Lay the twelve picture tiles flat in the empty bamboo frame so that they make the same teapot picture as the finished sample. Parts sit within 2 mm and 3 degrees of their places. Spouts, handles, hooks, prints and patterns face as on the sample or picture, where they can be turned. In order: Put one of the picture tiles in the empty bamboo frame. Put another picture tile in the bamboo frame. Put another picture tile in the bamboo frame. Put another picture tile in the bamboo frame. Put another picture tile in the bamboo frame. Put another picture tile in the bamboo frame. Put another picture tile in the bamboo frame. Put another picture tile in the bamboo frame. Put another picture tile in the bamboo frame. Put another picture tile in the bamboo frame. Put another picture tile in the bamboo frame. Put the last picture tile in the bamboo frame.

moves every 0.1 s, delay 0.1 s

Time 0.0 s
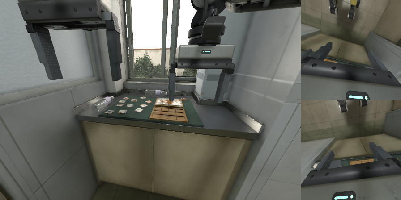C521 R529524314500600500400500510110e581482265 L469507298500600500400500510110e412477261 E506521

hold
B503500498
B511500494
B522500489
B532499483
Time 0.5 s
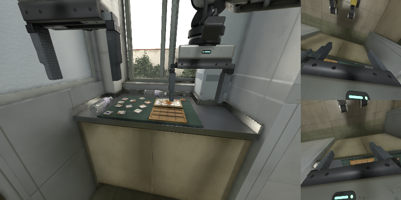C520 R529524314500600500400500510110e581482266 L469507298500600500400500510110e413478262 E506520

B542499477
B550499473
B556499470
B560498467
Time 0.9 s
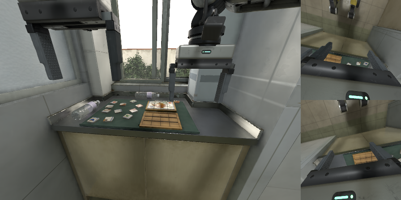C521 R529524314500600500400500510110e581482265 L469507298500600500400500510110e413477261 E506521

R501500500 L501500500 B564498465
B565498465
B565498465
B562498466
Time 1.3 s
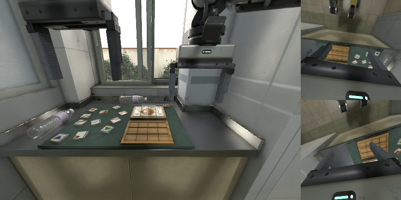C521 R529524314500600500400500510110e581482265 L470507298500600500400500510110e413477261 E506521

B558498468
B553498472
B546499476
B537499480
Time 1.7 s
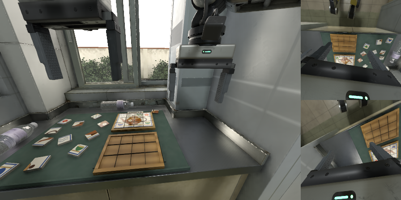C521 R529524314500600500400500510110e581482265 L470507298500600500400500510110e412477261 E506521

B527500485
B516500491
B506500496
hold
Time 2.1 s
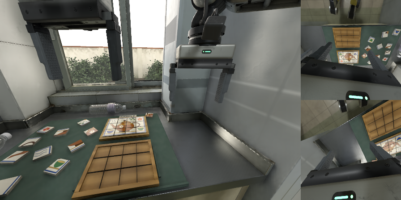C521 R529524314500600500400500510110e581482265 L470507298500600500400500510110e413477261 E506521

hold
hold
hold
E502502
E519514
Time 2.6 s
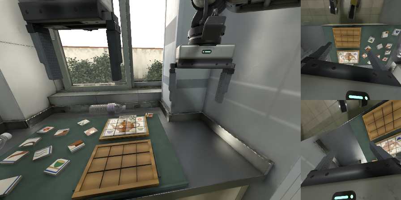C521 R529524314500600500400500510110e581482265 L470507298500600500400500510110e413477262 E506521

E547535
E577558
E594570
E591568
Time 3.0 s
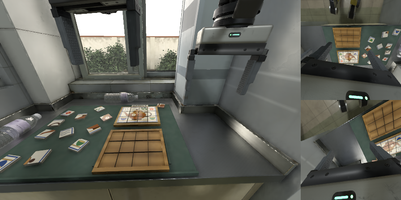C530 R547520306500600500405500531110e587479248 L485503303500600500405500531110e422474280 E518530

E566549
hold
hold
hold
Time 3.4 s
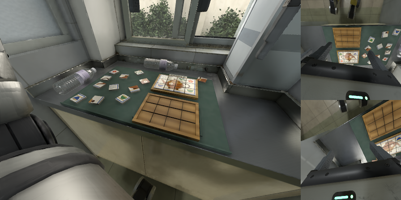C542 R566516292500600500417500556110e589474225 L506499306500600500417500556110e439469301 E534542

hold
hold
hold
L500500500500500500460
R501499500 L498501502500500500460
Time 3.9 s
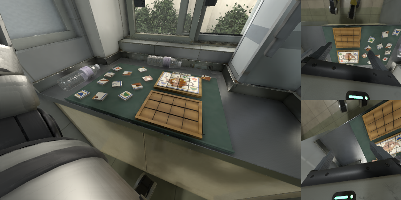C542 R567516291500600500417500556110e589474224 L507499306500600500417500556101e440469302 E534542

R502498499 L495502506500499500460e496506508
R504497499 L487505515500498500485e490513515
R506495498 L479509525500497500500e483516515
R507494498 L471514534500496500500e476519513
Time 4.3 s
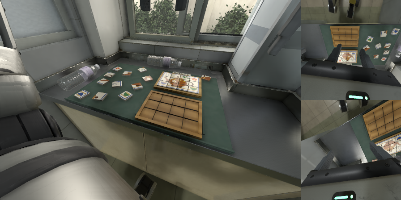C542 R569514291500600500417500556110e589474223 L502501312500600500416500554057e435474307 E534542

R506494498 L467519539500496500500e472523513
R504496499 L464525542500496500500e471526513
R502497499 L463530542500495500500e471529512
L464536542500495500500e472532511
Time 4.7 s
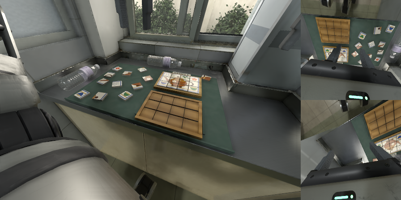C542 R571512290500600500417500556110e590474223 L486512330501600500412501548057e422486312 E534542

R500500500 L464540542500495501500e474534509
L464543543500495501500e477538510
L464546543501495500500e479541509
L464547543501495500500e481536504
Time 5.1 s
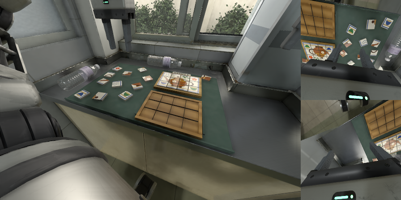C542 R571512290500600500417500556110e590474223 L470531349500600499409500541057e411503316 E534542

L464546542501495500500
L464544542500495501500
L464541543500495501500
L464536543501495500500
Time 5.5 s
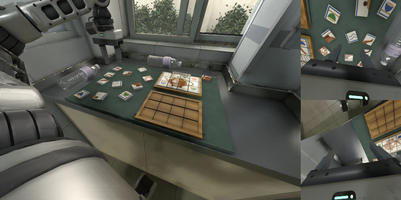C542 R571512290500600500417500556110e590474223 L454551368500600499406500534057e407514317 E534542

L465532542501496500500
L470526537501496500500e505508506
L477520530501497500500e507506507
L486514519501498500500e505505505
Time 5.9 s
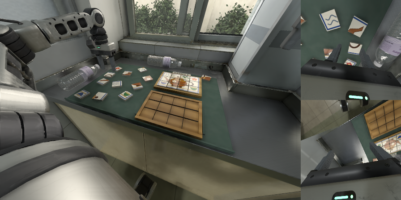C542 R571512290500600500417500556110e590474223 L440563383500600499404500529057e408518320 E534542

L494509510e503502503
L498505505
L500502502
L501501500
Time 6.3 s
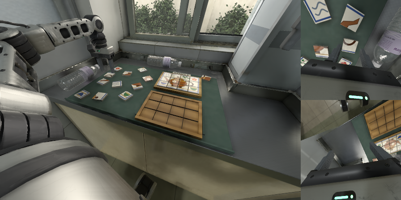C542 R571512290500600500417500556110e590474223 L438566386500600499404500528057e409519321 E534542

hold
hold
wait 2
L501502499500499500500
L502505499
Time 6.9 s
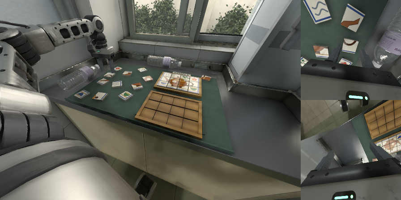C542 R571512290500600500417500556110e590474223 L439567386500600500404500527057e409519321 E534542

L502506499
L501506499
L500507499
L500508500
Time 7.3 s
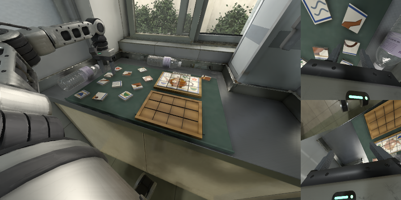C542 R571512290500600500417500556110e590474223 L439570386500600500404500527057e409520321 E534542

L500506500
L500503500500500500485
hold
hold
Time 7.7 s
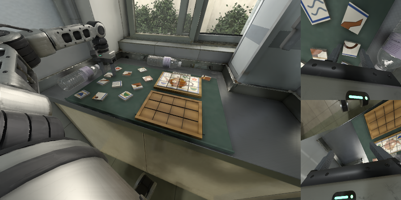C542 R571512290500600500417500556110e590474223 L439571386500600500404500527046e409520321 E534542

hold
L500499500
L500498500500500500492
L501495500
L503489498500501500500
L506484495500503500500
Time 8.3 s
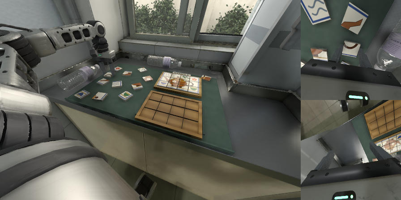C542 R571512290500600500417500556110e590474223 L439570385500600499404500527046e409520320 E534542

L516481488500508500500
L527482479500513500500
L536488471500517500500
L542494467500520500500
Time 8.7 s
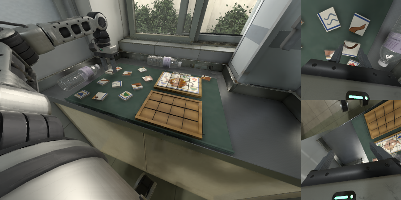C542 R571512290500600500417500556110e590474223 L448562379500600500409499541046e408519320 E534542

L545497465500522500500
L546499463499523499500
L547500463499523499500
L547500464499523500500
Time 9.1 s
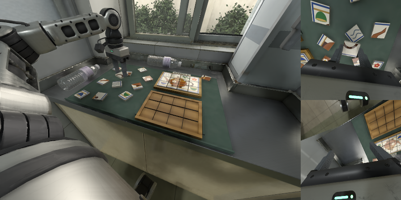C542 R571512290500600500417500556110e590474223 L468561363500600500428499569046e411517322 E534542

L547500463499523500500e520486510
L547500463499522499500e523484510
L546500464500522499500e528484511
L546500464500523500500e533485512
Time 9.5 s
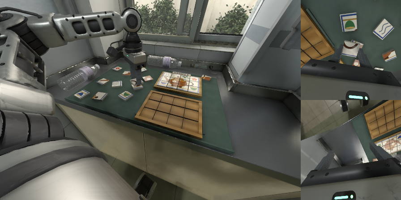C542 R571512290500600500417500556110e590474223 L488561347499600500455500590046e422510326 E534542

L546500464500523500500e538484511
L547500464499522500500
L547500464499522499500
L546500464499523499500
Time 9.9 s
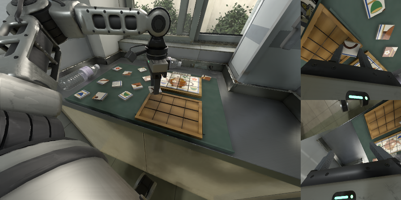C542 R571512290500600500417500556110e590474223 L509561331499600500489500599046e440504331 E534542

L546500464500523499500e549489502
L545500465500521500500e550490498
L538502470500518500500e544495497
L531504476500515499500e535500497
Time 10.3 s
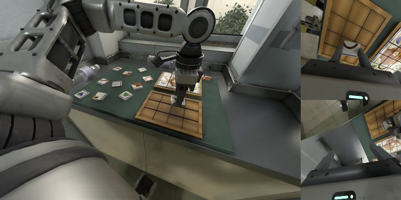C542 R571512290500600500417500556110e590474223 L529561315499600500522500597046e461500331 E534542

L519506485500510499500e522502498
L509507493e511502499
L503507498500501500500
L501507500
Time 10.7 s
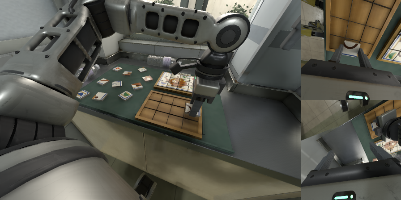C542 R571512290500600500417500556110e590474223 L536564309499600500534500594046e468501330 E534542

L500505500
L500502500
hold
hold
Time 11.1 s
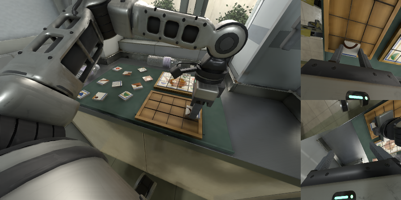C542 R571512290500600500417500556110e590474223 L536566309499600501535500594046e468502331 E534542

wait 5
L499504501
L499507502
L499507501
L500505500
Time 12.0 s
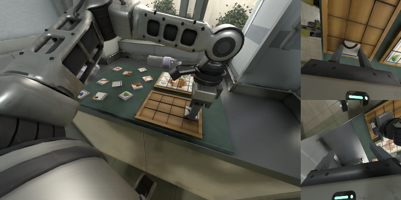C542 R571512290500600500417500556110e590474223 L536568310499600501535500594046e468503331 E534542

L500503500
L500502501500500500510
hold
L500500500
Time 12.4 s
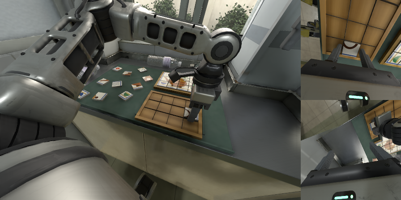C542 R571512290500600500417500556110e590474223 L536569310500600501534500594056e468504331 E534542

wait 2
L500499500
L500496500
L501491502500499499500
L504487507499497499500
L510486516499491497500
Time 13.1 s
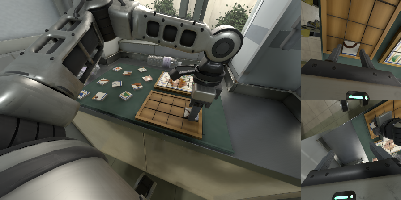C542 R571512290500600500417500556110e590474223 L536567311500600500533500594056e468503331 E534542

L517486526499485495500e499497499
L523490536499480493500e501499499
L527495543499477491500e504504501
L528499546500475491500e508507501
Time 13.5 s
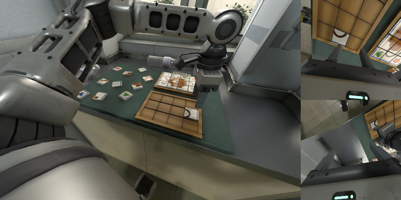C542 R571512290500600500417500556110e590474223 L545561324509600499509500600056e468503331 E534542

L528500547501474491500e512507500
L529500547502474491500e515507499
L529500546503474491500e519505497
L529501546504474491500e522506495
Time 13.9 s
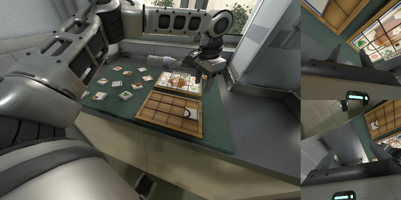C542 R571512290500600500417500556110e590474223 L557561344521598507470500595056e475506330 E534542

L530501547505474491500e527509494
L530503547506474492500e531511490
L528505545506475493500e537515487
L525508539506479494500e537517484
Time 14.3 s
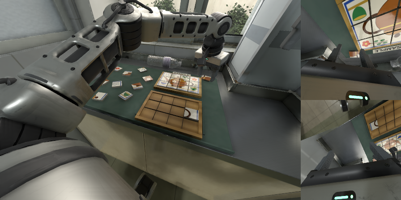C542 R571512290500600500417500556110e590474223 L570562365527594523435500576056e490511326 E534542

L520510531505483495500
L513510519504489497500
L507509509503494499500
L503506504
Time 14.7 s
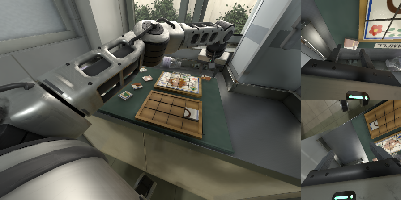C542 R571512290500600500417500556110e590474223 L577566376526590534420500560056e501518321 E534542

L502504501
hold
hold
hold
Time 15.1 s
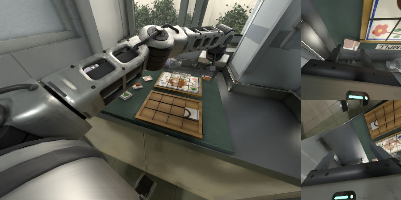C542 R571512290500600500417500556110e590474223 L578567377526590536419499559056e502519320 E534542

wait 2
L501501501
L502503502500501500500
L502506501
L501507500
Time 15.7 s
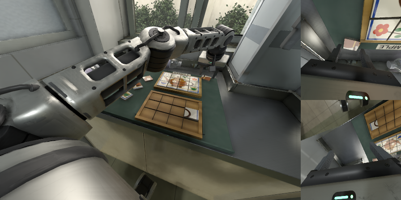C542 R571512290500600500417500556110e590474223 L578568377526590535420500560056e503520320 E534542

L500506500
L500503501500500500486
hold
L500500499500500500493
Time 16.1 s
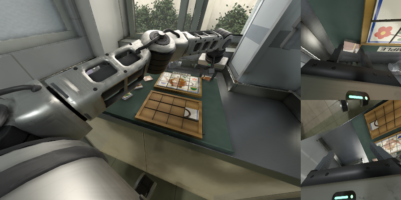C542 R571512290500600500417500556110e590474223 L578570377526590535420500560046e503521320 E534542

hold
hold
L500498501500500500504
L500496500
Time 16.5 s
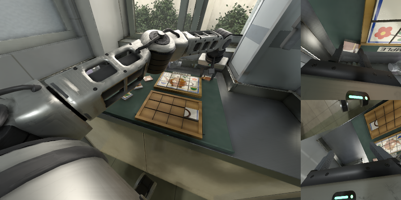C542 R571512290500600500417500556110e590474223 L578570377526590535420499560046e503521320 E534542

L498491497500502500500
L495486495500503500500
L489485487500507500500
L484485479499511500500
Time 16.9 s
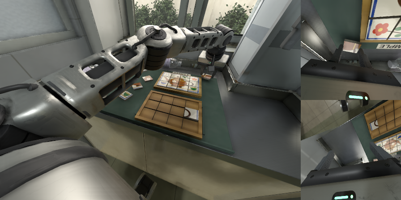C542 R571512290500600500417500556110e590474223 L577566376527590534422499563046e496515324 E534542

L478488474499515500500e455477518
L473493467499519500500e450479516
L469496461499522500500
L466498458500524500500
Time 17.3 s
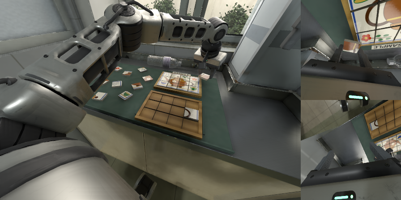C542 R571512290500600500417500556110e590474223 L566562363535590526440500580046e474507331 E534542

L465499456500525500500
L464499455499526501500e453499505
L464500455499526501500e457500502
L464500455500526500500e459503500
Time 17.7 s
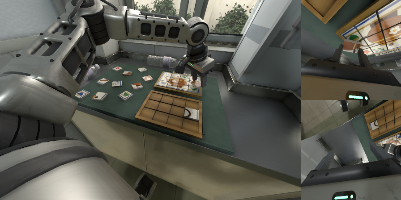C542 R571512290500600500417500556110e590474223 L551561344542590512475499597046e454506334 E534542

L464500456500526500500
L464500456499526501500
L466501458499525501500
L470502463500522500500e476507496
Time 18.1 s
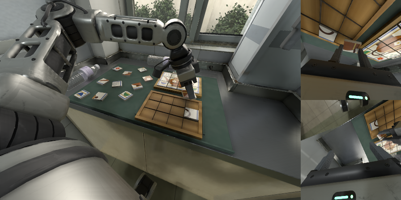C542 R571512290500600500417500556110e590474223 L535561324543590495513499599046e438510333 E534542

L477503471500517500500e482504496
L487505483499510501500
L494507492499505501500
L498506497
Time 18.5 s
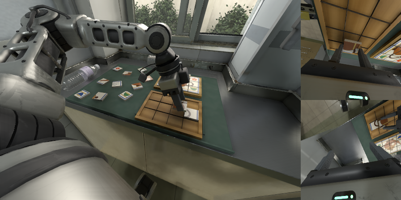C542 R571512290500600500417500556110e590474223 L527563314541590486534500594046e433512332 E534542

L499505500
L500503501
L500502500
hold
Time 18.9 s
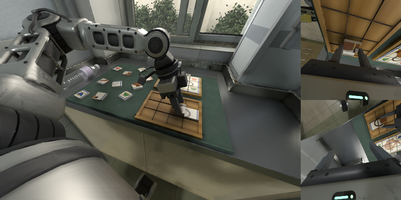C542 R571512290500600500417500556110e590474223 L526565313541590485535500594046e433513332 E534542

hold
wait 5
L500503501
L500506501500501500500
L499506501
